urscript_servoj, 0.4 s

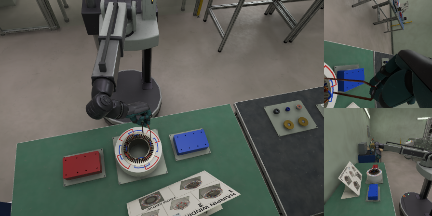R joints 6 101 204 50 -108 -140, 709 86 308, 40 41 -82, -71 70 0, 0, tips 15 40 122, 24 53 121, 5 52 122, -8 29 70, -16 29 61. Torso joints 699. Base. Camera 1055 54 1081, -46 12 -88, 12 99 7
servoj([0.0977, 1.7653, 0.204, 0.8797, -1.8817, -2.4348])
rq_move(255)
set_thumb([0.015, 0.040, 0.122])
set_index([0.024, 0.053, 0.121])
set_middle([0.005, 0.052, 0.122])
set_ring([-0.008, 0.029, 0.070])
set_little([-0.016, 0.029, 0.061])
set_torso([0.699])
set_base([0.000, 0.000, 0.0000])

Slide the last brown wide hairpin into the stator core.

servoj([0.0689, 1.7217, 0.203, 0.8748, -1.8935, -2.4944])
set_thumb([0.017, 0.057, 0.115])
set_index([0.022, 0.046, 0.118])
set_middle([0.006, 0.045, 0.118])
set_ring([-0.008, 0.029, 0.067])
set_little([-0.015, 0.030, 0.063])
set_base([0.000, 0.000, 0.0002])
